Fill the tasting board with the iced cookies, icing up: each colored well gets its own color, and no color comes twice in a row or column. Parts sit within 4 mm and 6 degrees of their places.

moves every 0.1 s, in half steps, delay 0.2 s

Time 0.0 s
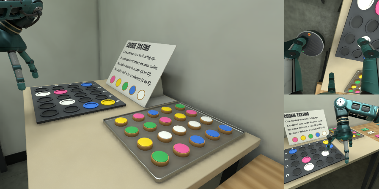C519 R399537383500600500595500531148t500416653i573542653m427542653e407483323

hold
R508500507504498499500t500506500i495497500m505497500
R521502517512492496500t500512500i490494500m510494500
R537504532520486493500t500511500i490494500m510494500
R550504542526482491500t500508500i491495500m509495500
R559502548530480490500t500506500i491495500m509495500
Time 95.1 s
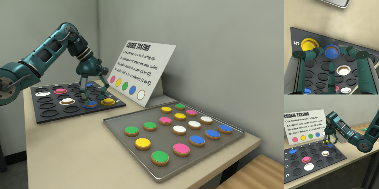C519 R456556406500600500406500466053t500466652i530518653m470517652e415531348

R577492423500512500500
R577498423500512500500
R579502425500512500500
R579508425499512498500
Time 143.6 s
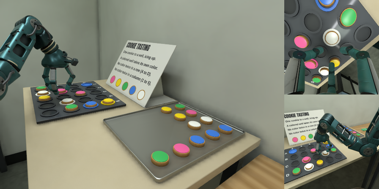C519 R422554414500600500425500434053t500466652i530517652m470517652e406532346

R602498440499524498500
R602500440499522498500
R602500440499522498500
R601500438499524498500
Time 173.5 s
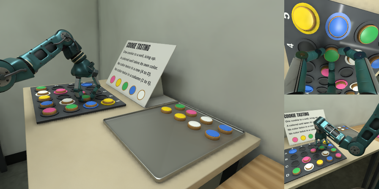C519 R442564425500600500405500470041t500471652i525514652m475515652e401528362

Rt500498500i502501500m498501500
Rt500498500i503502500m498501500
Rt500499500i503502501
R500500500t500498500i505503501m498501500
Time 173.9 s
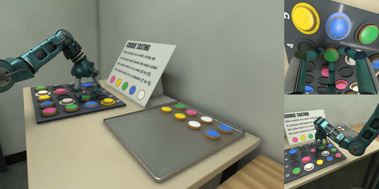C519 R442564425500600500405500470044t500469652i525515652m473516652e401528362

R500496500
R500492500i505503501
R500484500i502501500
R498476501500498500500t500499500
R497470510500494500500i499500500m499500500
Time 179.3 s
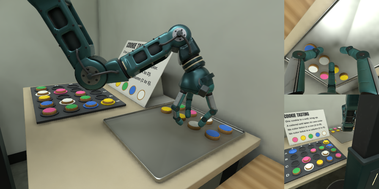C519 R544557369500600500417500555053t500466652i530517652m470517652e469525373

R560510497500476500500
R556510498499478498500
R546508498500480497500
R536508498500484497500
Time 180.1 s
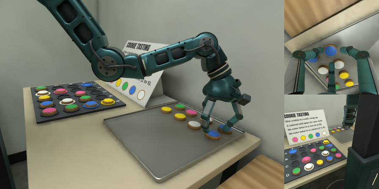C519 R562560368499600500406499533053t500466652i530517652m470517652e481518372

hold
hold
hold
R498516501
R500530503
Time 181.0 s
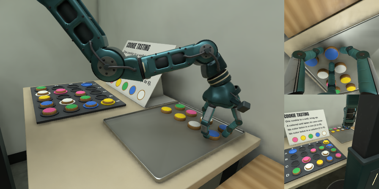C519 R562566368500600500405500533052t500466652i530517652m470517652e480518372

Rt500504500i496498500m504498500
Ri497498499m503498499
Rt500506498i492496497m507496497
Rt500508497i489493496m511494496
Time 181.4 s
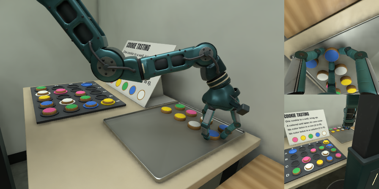C519 R562567368500600500405500533043t500470652i526515652m474515652e480518372

R500490500t500508497
R500478500
R500468500
R500466500
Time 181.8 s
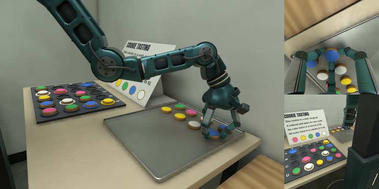C519 R562565368500600500405500533040t500472652i525514652m476514652e480518372

R500476500
hold
hold
hold
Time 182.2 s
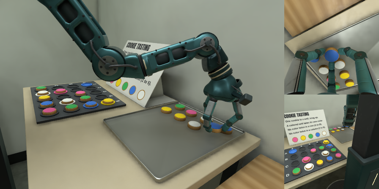C519 R562560368500600500405500533040t500472652i525514652m476514652e481517372

R489494506500498500500
R474488512500496500500
R454484522500492500500
R436486531500490500500
R416488541500488500500
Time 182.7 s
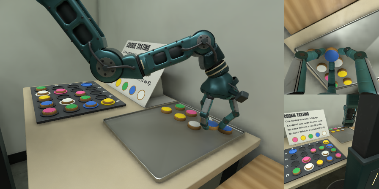C519 R559558370500600500405500531040t500472652i525514652m476514652e479519372

R404490548500486500500
R398490550500482503500
R398492550500482503500
R399492552501480502500
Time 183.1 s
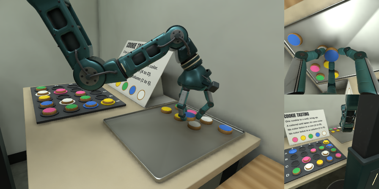C519 R539556379501600500402501520040t500472652i525514652m476514652e462528375

R400494554501480502500
R400496556501478502500
R401496558500478503500
R402496560500476503500
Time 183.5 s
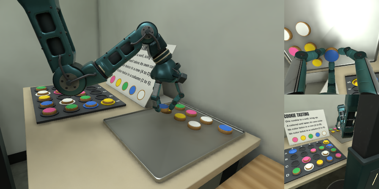C519 R518554390501600500400501506040t500472652i525514652m476514652e446532375

R404498563501474502500
R404500566501472502500
R408498568501470502500
R409498569501468502500
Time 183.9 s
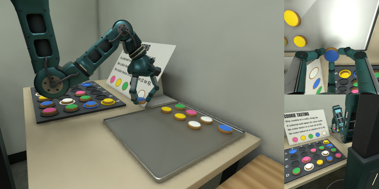C519 R500553401501600499400501490040t500472652i525514652m476514652e437533373

R408500570501468502500
R407502569502466503500
R407502569501466504500
R405502567500466503500
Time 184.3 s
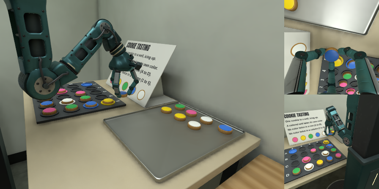C519 R481553415501600499405501469040t500472652i525514652m476514652e429534369

R403502564501464502500
R400504556501464502500
R398506550501464502500
R393508544502466503500
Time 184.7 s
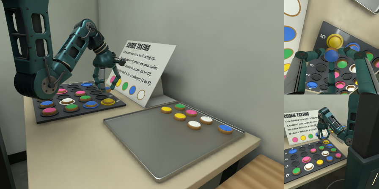C519 R459553428501600499417500444040t500472652i525514652m476514652e430534367

R388508535502466503500
R387510520500464503500i491493496m508494497
R388514508500464503500i491493496m508494497
R399518489500468503500i491493496m508494497
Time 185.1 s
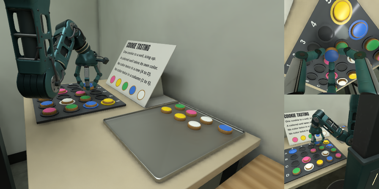C519 R440555435501600500431501427040t500472652i525514652m476514652e431534367

R413520478501472502500i491493497m508494497
R435522474501478502500i491493497m508494497
R452524476500484503500i491493496m508494497
R471522485500490503500i491493496m508494497
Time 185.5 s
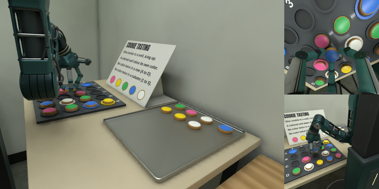C519 R419559431501600500450501413040t500472652i525514652m476514652e434533363

R485518494i491493496m508494497
R494510499i491493496m508494497
Ri491493496m508494497
Ri491493496m508494497
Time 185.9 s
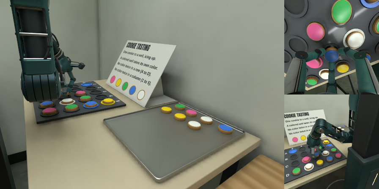C519 R415562429500600500454500411040t500472652i525514652m476514652e436533361

Ri491493496m508494497
Ri491493496m508494497
Ri491493496m508494497
Ri491493496m508494497
Ri491493496m508494497
R500502500i491493496m508494497
R502504499i491493496m508494497
R503506498i491493496m508494497
R503508498i491493496m508494497
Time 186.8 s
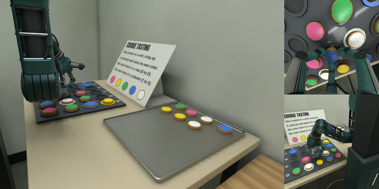C519 R415563429500600500454500411040t500472652i525514652m476514652e436533361

R502510499t500506498i493495497m506495498
Rt500502499i498498499m502498499
Rt500499500i501500500m499500500
Rt500499500i501501500m499501500
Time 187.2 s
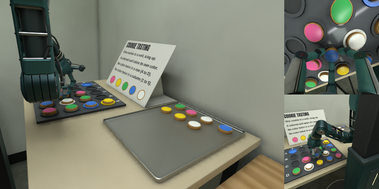C519 R416564429500600500454500411040t500472652i525514652m476514652e436533360

Rt500498500i502501500m498501500
Rm498501500
Rt500498500i503502501m497502500
R500498500i504502501
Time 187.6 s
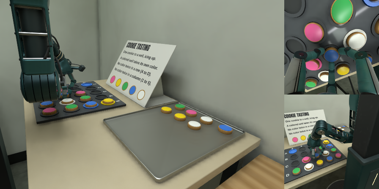C519 R416564429500600500454500411044t500469652i526515651m474515651e436533360

R500492500m497502501
R498484501t500499500i504502501
R502476503t500499500i502501500
R514472509500508500500t500498500m499501500
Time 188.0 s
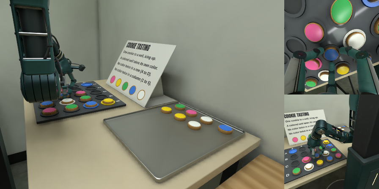C519 R416563429500600500454500411050t500467652i529517652m471517652e436533361

R533470517500516500500
R555474526500528500500
R572480528499534498500
R583486523499540498500
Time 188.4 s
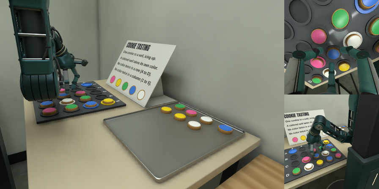C519 R422557432500600500445500417053t500465652i530518652m470517652e433533365

R587490512499540498500
R588494501500540500500
R589494488502540499500
R587496479500540497500
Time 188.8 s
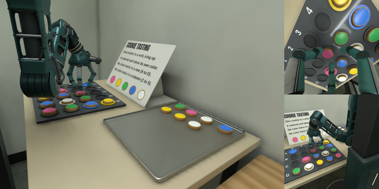C519 R439555435499600500424499435053t500465652i530518652m470517652e431534369

R585498473500542497500
R583498467499542498500
R581498461499540498500
R580500457499540498500
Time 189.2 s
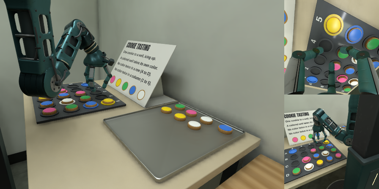C519 R457554430499600500408499460053t500465652i530518652m470517652e431534370

R578500453500540497500
R575500450500540497500
R574502449499542498500
R572502450499542498500
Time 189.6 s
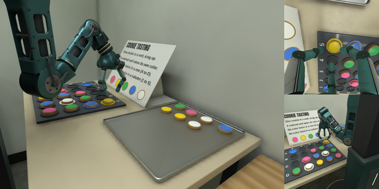C519 R473554421499600501401499487053t500465652i530518652m470517652e431534370

R572504450499540498500
R574504449499540498500
R574504449499540498500
R575504450499540498500
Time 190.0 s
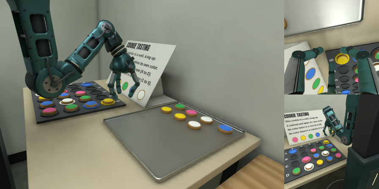C519 R488554410499600501401499516053t500465652i530518652m470517652e434534373

R578504453498540497500
R580506459498542497500
R581506468499540498500
R585506486499540498500
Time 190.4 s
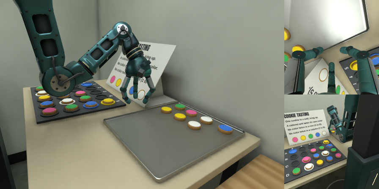C519 R503555401500600500410500543053t500465652i530518652m470517652e441533377

R586508505499536498500
R580510529499522498500
R572510545
R556512550
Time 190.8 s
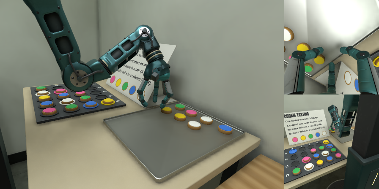C519 R521557401500600500423500564053t500465652i530518652m470517652e456529384

R540512542
R525512529
R513510517
R505506506
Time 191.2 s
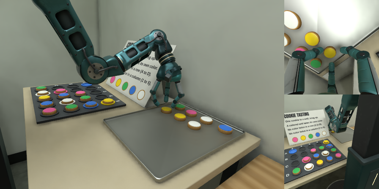C519 R529559409500600500423500564053t500465652i530518652m470517652e462526389

R501502502
hold
R500500500
hold
hold
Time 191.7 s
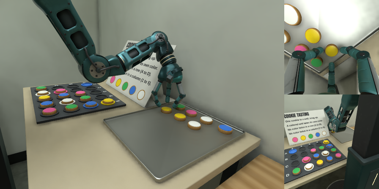C519 R530561411500600500423500564053t500465652i530518652m470517652e463525390

R499514498
R500528497
R498532497
R499522498t500502500i498499500m502499500
R500514500t500504500i496498500m504498500
hold
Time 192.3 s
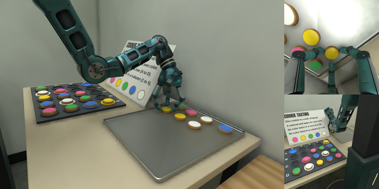C519 R530565410500600500423500564053t500465652i530518652m470517652e462526389

R500502500t500504500i496498500m504498500
Rt500500501i499499500m501499500
Rt500504499i495497498m505497498
R500498500t500507498i491495497m509495497
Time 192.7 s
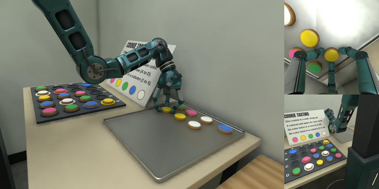C519 R530567410500600500423500564044t500470652i526515652m474515652e462526389

R500490500t500508497i490494496m511494496
R500478500
R500468500
R500466500
R500476500
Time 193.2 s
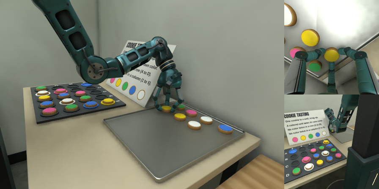C519 R530564410500600500423500564040t500472652i525514651m476514652e463525389

hold
hold
hold
R494494492
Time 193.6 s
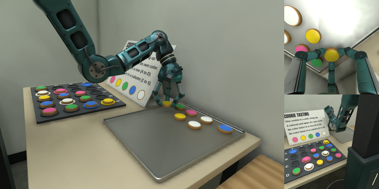C519 R530560410500600500423500564040t500472652i525514651m476514652e463525390

R484486482500498500500
R467484463500492500500
R448486452500488503500
R426486449500484503500
R410486458500480500500
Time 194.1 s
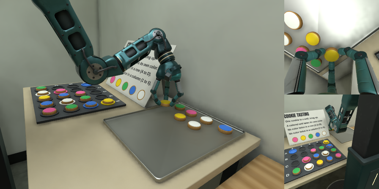C519 R526557405500600500421500561040t500472652i525514651m476514652e458528385

R398490485500472500500
R397492516500466500500
R401492538498464501500
R409494549498462501500
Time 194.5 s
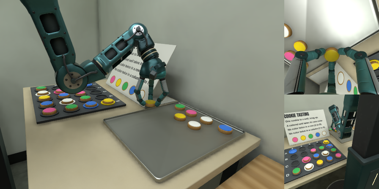C519 R510555399500600500413500550040t500472652i525514651m476514652e446532379

R420496553500462503500
R423498554501462502500
R426498554501462502500
R427498556501462502500
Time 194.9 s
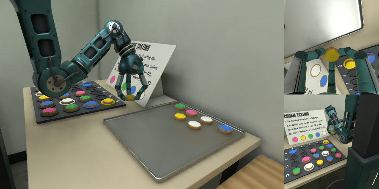C519 R489553409501600499402501522040t500472652i525514651m476514652e433534373

R430498556501462502500
R430500556501462502500
R430500553502462503500
R430502553501462504500
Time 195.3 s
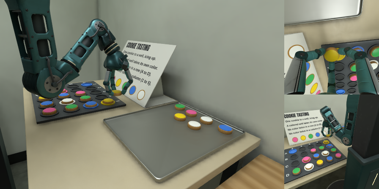C519 R474553419501600499400501495040t500472652i525514651m476514652e431534371

R427502553501462502500
R427502553501462502500
R426502554501462502500
R426504554501462502500
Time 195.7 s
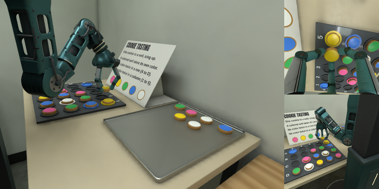C519 R459553430501600500405501468040t500472652i525514651m476514652e431534372

R423506554501462502500
R422508552501462502500
R418510555501462502500
R417512553501462502500
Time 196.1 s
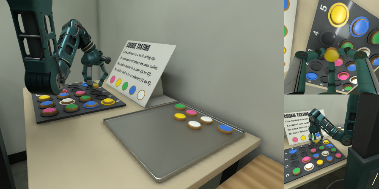C519 R446554439501600500415500447040t500472652i525514651m476514652e431534375

R422514549500466503500
R431518545501470502500
R445522537501476502500
R458524527501482502500
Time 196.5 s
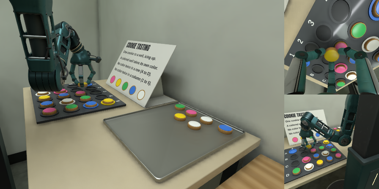C519 R427557451500600499434500425040t500472652i525514651m476514652e428533383

R477522515501490502500
R489518508
R497510502
hold
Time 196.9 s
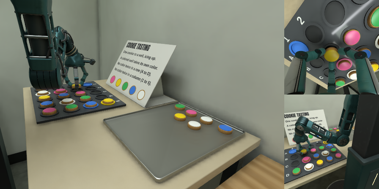C519 R420561456500600500443500418040t500472652i525514651m476514652e427532384

hold
R502500499500498500500
hold
R500500500500500500500t500506498i490495496m510496496
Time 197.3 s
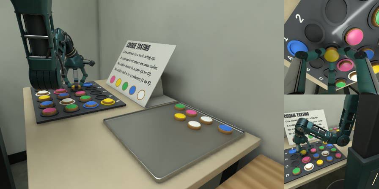C519 R420562456500600500443500418040t500472652i525514651m476514652e427532384

Ri490495496m510496496
Ri490495496m510496496
Ri490495496m510496496
R502502499i490495497m510496497
R502506496i490495497m510496497
R502508496i490495496m510496496
R502510499t500504499i492497498m508497498
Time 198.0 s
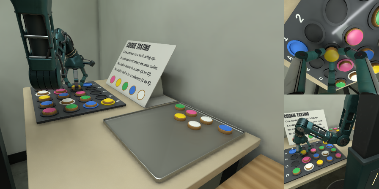C519 R420563456500600500443500418040t500472652i525514651m476514652e427533383

Rt500501499i497499499m503499499
Rt500499500i501500500m499500500
Rt500499500i501501500m499501500
Rt500498500i502501500m498501500
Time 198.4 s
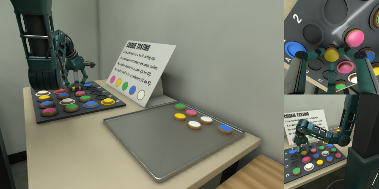C519 R420564455500600500443500418041t500471652i525514652m475514652e427533383

hold
Rt500498500i502501500m498501500
R500496500i503502500m497502500
R500492500
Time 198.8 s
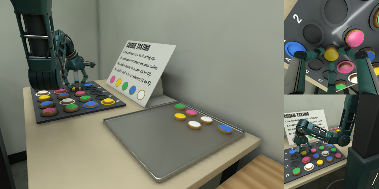C519 R420564455500600500443500418044t500469652i526515652m474515652e427533383

R500484500t500499500
R503476498t500498500
R517472489500504500500i501500501m499501501
R537472477500508500500
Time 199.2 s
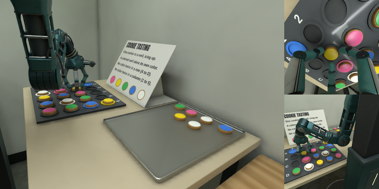C519 R420562455500600500443500418050t500467652i529517652m471517652e427533384

R562476460500514500500t500499501
R583480447500520500500
R594486438499526498500
R598488438499530498500
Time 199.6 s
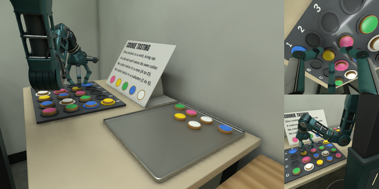C519 R429556450499600501437500422053t500465652i530517652m470517653e429533379

R598492438499532498500
R597494436499534498500
R596496434499536498500
R595498433499538498500
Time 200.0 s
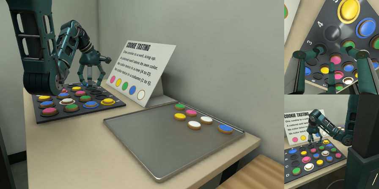C519 R449554437499600500422500437053t500465653i530517652m470517653e431534370

R593498434499540498500
R592500432499540498500
R591500431499540498500
R590500427499540498500
